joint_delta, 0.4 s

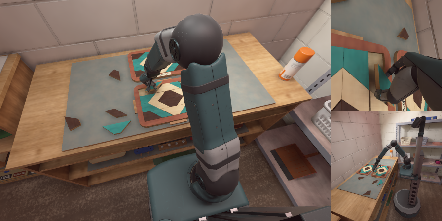R joints -12 30 111 11 -37, 583 107 60, 3 -36 -93, 73 65 -22, 21, tips 16 22 124, 15 72 126, 6 45 64. Torso joints 620. Base. Head -13 57. Camera 8 158 712, 53 -12 -84, -22 -98 0

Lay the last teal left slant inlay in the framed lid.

R500498508487506485t500506499i501495499m500499502 B500500500
